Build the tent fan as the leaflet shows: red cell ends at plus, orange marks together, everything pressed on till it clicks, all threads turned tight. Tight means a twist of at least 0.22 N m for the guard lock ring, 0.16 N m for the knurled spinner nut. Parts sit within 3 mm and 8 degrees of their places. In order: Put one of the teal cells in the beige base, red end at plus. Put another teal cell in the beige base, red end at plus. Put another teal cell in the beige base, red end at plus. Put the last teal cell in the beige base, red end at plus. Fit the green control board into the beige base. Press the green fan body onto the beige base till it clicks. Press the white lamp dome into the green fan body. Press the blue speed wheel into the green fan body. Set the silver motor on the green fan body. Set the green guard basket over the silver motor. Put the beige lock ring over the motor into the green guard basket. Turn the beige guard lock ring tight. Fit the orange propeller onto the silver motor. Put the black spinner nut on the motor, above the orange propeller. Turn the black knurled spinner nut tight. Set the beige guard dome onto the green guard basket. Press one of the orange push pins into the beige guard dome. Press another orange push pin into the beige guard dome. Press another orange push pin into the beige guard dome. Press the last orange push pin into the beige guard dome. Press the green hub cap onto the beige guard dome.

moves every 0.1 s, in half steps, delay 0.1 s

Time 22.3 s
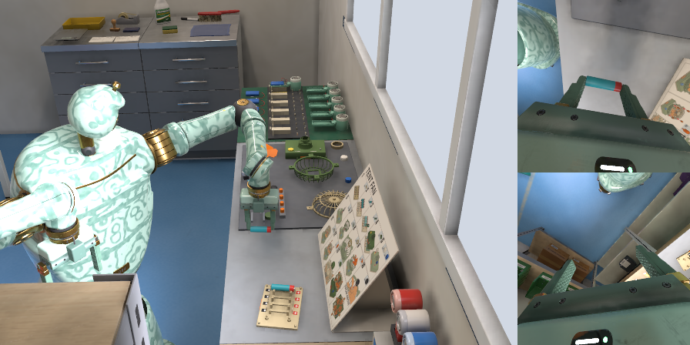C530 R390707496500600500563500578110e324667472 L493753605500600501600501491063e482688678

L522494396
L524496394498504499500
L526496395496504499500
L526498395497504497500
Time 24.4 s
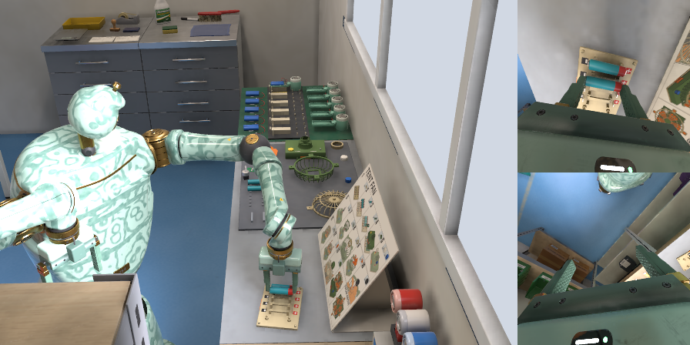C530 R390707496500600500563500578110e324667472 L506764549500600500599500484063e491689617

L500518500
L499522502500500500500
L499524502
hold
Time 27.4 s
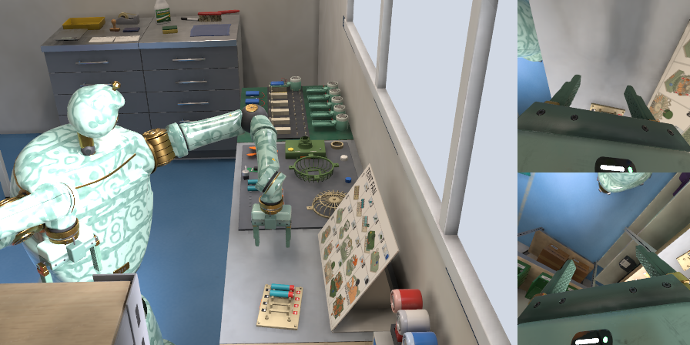C530 R390707496500600500563500578110e324667472 L501755592500600499599500488080e489685662

L484498614502496501500
L484500614502496501500
L486500613502496501500
L486500613502496501500
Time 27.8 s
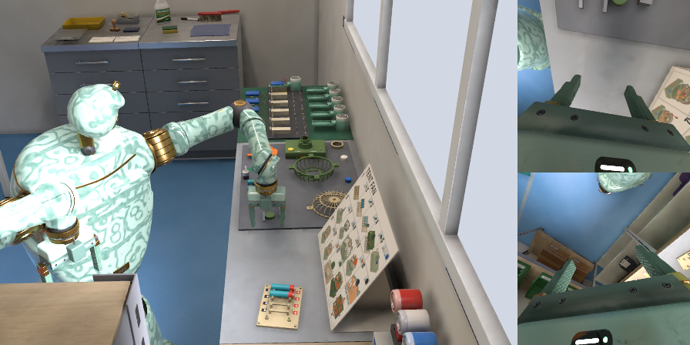C530 R390707496500600500563500578110e324667472 L498755616500600499600499491080e477692685

L486500613502496501500e409562579
L486500613502496501500e407566565
L486502613501496503500e407560551
L486502613e405548544
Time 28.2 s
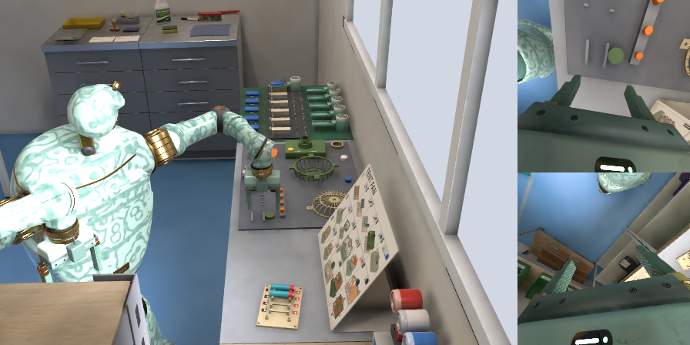C530 R390707496500600500563500578110e324667472 L495755640501600499600499494080e458705702

L486504613502496501500e408542532
L486504615e413536523
L485506615502496501500e420532515
L486508613502494501500e428528509
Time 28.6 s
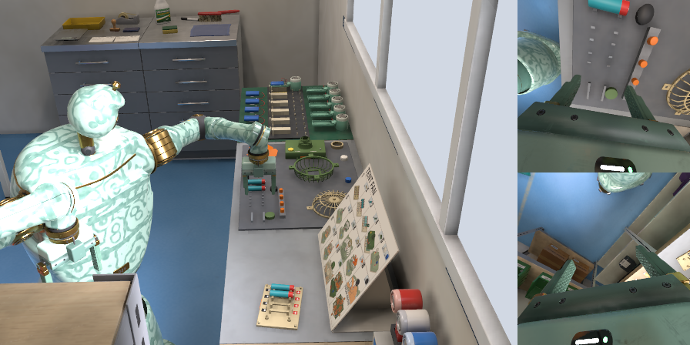C530 R390707496500600500563500578110e324667472 L492755664500600499600500496080e438715710

L488514607e439530502
L488522595504496501500e451532497
L491526564e470524495
L496526532e484512497
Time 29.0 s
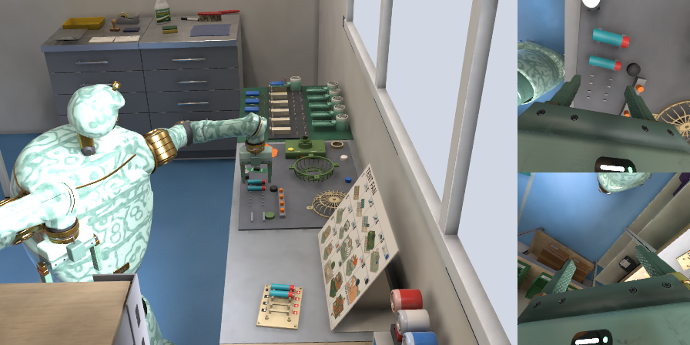C530 R390707496500600500563500578110e324667472 L490758686500600499600500499080e424722710

L498516512
hold
hold
hold
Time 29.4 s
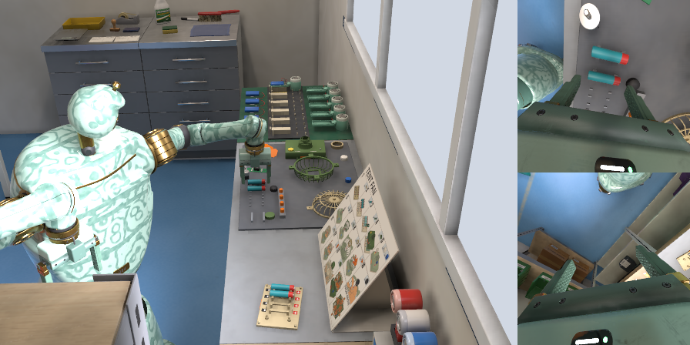C530 R390707496500600500563500578110e324667472 L489762690500600500600500500080e422724710

L500500500500500500494
hold
hold
hold
L499504502
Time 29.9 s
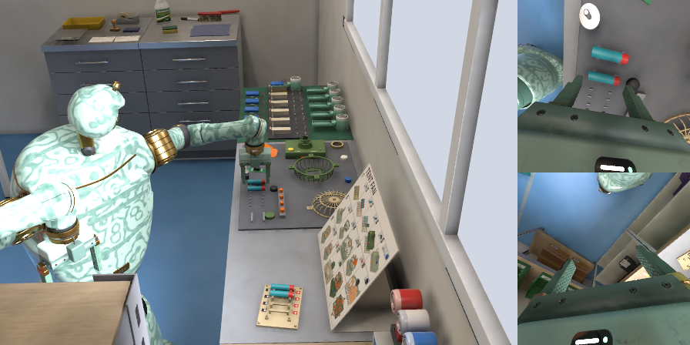C530 R390707496500600500563500578110e324667472 L489762690500600500600500500074e422724710

L500514500
L500522500
L500524500
L500518500
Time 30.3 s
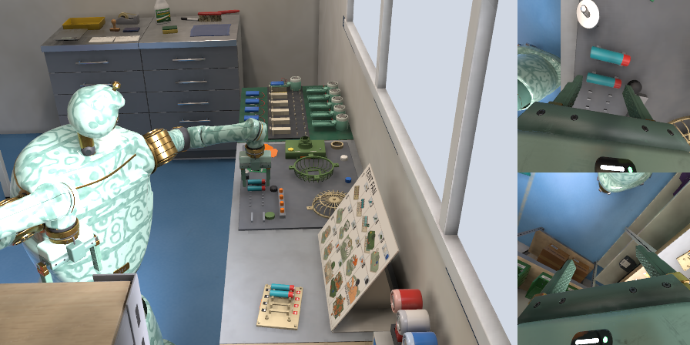C530 R390707496500600500563500578110e324667472 L489766690500600500600500500074e421726709

L500508500
hold
hold
L500498500500500500460
L500498500500500500460
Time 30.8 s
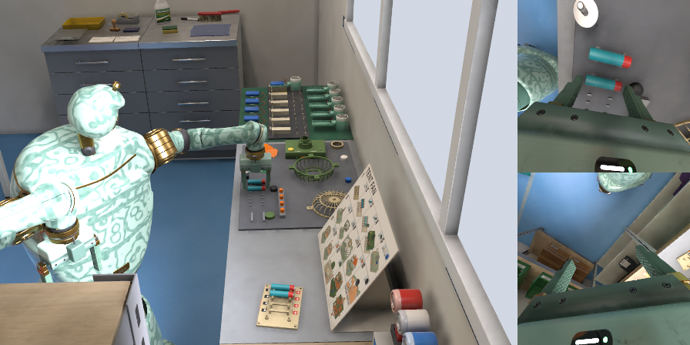C530 R390707496500600500563500578110e324667472 L489767690500600500600500500074e421727709

L500500500501500498460
L500500500501502498490
L498498499500500500490
L499486502500500500490e501494503
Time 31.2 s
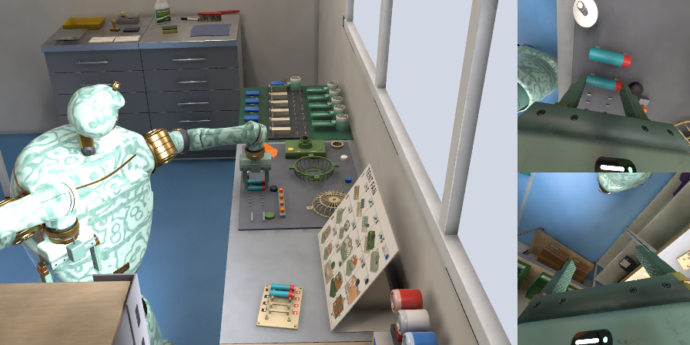C530 R390707496500600500563500578110e324667472 L490767690500600500600500499063e421727709

L501472496e505486506
L503460471e518472510
L505454443
L508460419499502502500
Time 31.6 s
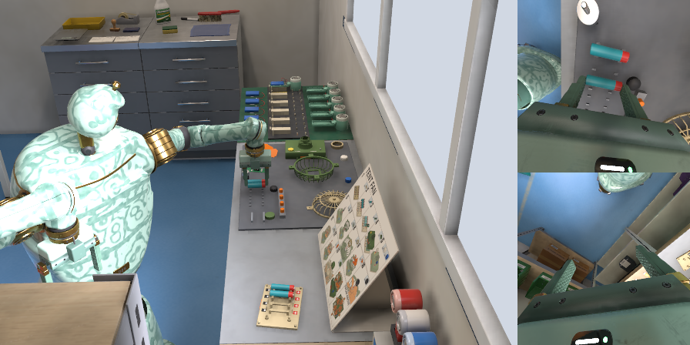C530 R390707496500600500563500578110e324667472 L490762688501600500600499499063e423724710

L509468404497504501500
L508476398498504499500e567468493
L511478397e576472486
L511478397498502499500
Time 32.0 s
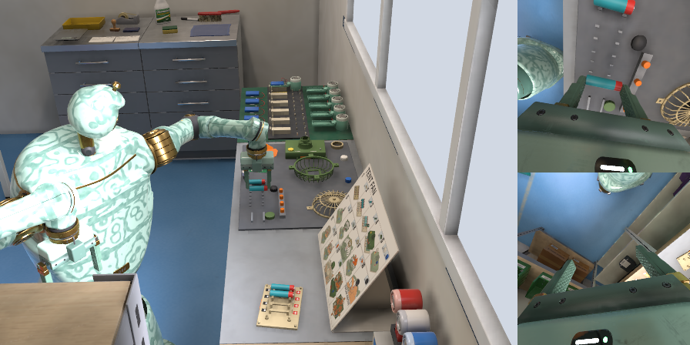C530 R390707496500600500563500578110e324667472 L492755668500600501600500497063e435714711

L512480395498504499500
L512482395498504499500
L512482395498504499500
L511482397
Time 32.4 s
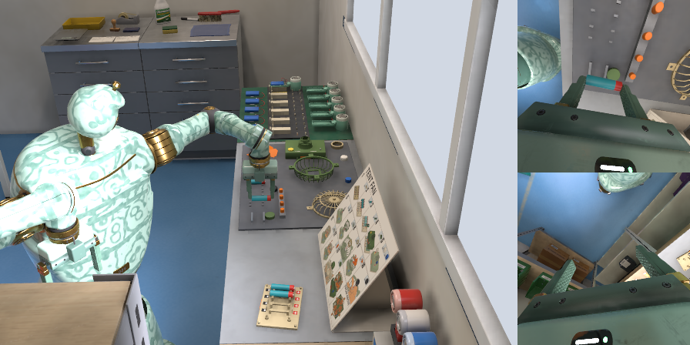C530 R390707496500600500563500578110e324667472 L494751646500600501600500495063e454705705

L511482397498502499500
L512484395498504499500
L512486395
L512486395498502499500e566454414
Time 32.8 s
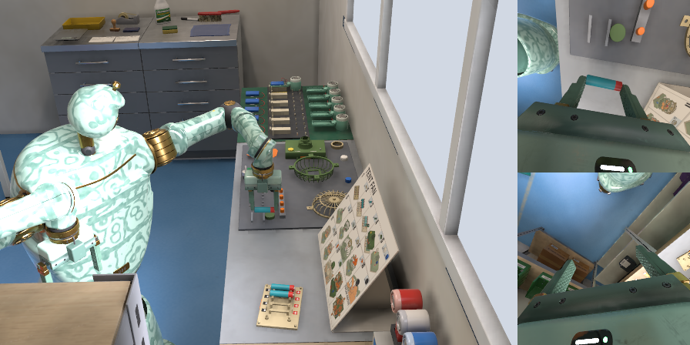C530 R390707496500600500563500578110e324667472 L497747623500600501600500493063e472695691

L512488395498504499500e557454409
L512488395e549456402
L514492393498502499500
L514494393498504499500
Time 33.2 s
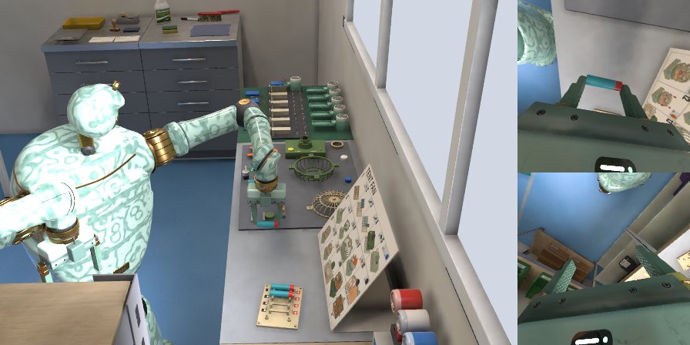C530 R390707496500600500563500578110e324666472 L499745601500600501600501491063e485685671

L514496393
L513498395497502497500
L512500395497504497500
L512504395
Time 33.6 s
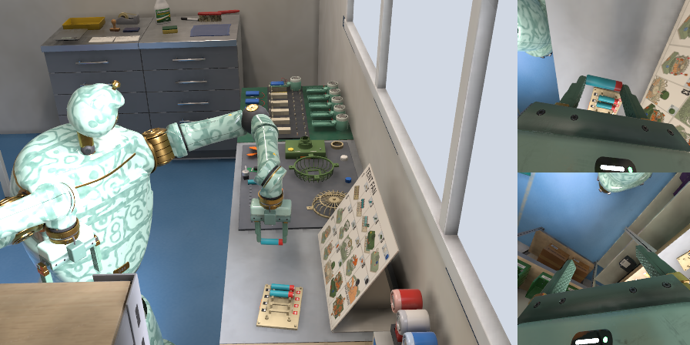C530 R391707496500600500563500578110e324666472 L501745578499600501599501489063e492681649

L513510395499502497500
L515518396499504497500
L514528402
L512544420499502497500
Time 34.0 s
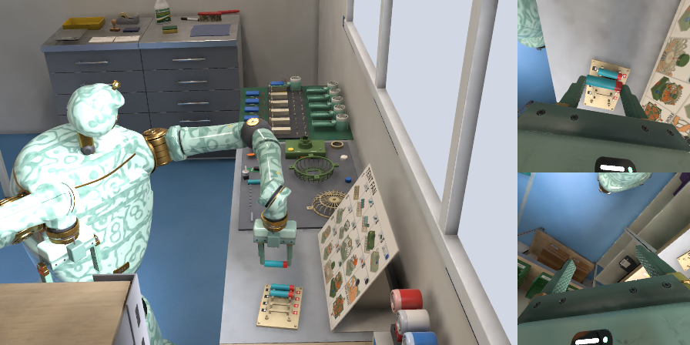C530 R390707496500600500563500578110e324666472 L504748555499600501599501486063e492683625

L509554442499502497500
L508546469
L505530489
L503516499498502499500
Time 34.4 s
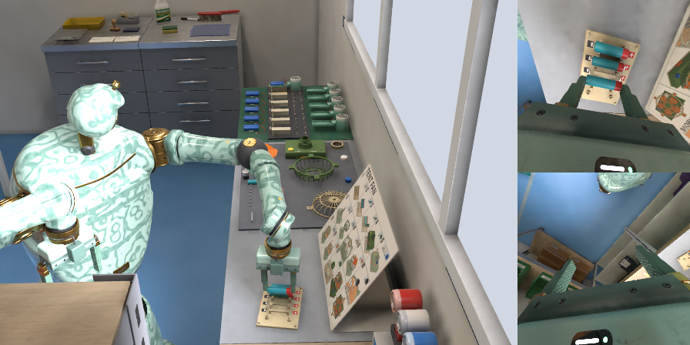C530 R391707496500600500563500578110e324666472 L505758542500600501599500485063e489690611

L503506503
hold
hold
hold
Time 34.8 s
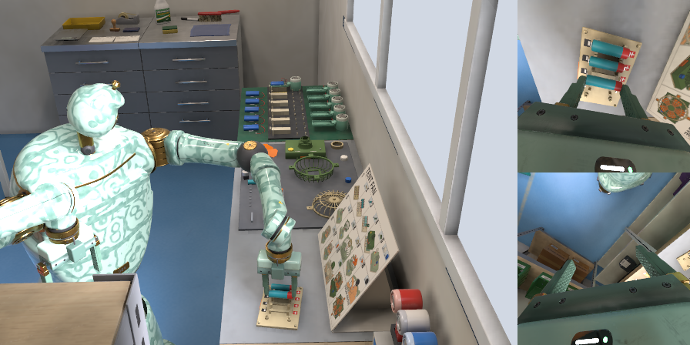C530 R390707496500600500563500578110e324666472 L506760542500600500599500484063e489692611

L498506499
L497514501e501500498
L497518501
L499518502
L499518502
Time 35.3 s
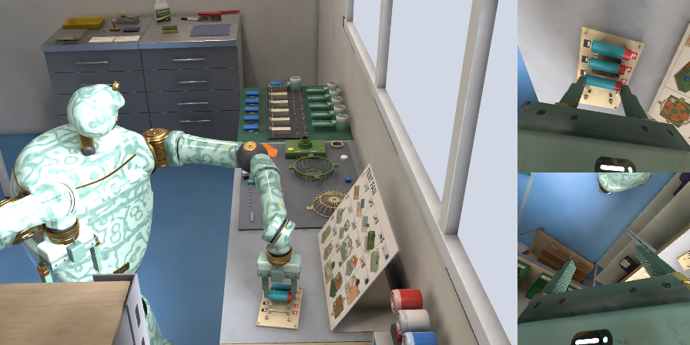C530 R390707496500600500563500578110e324667472 L505763542500600500599500484063e489693611

L499520502
L500522500
L500526500
hold
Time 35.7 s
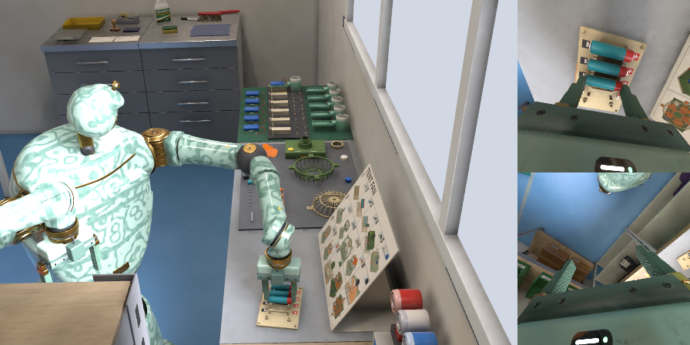C530 R390707496500600500563500578110e324667472 L505766542500600500599500484063e489694610

hold
L499510502
L499504502
L500498500
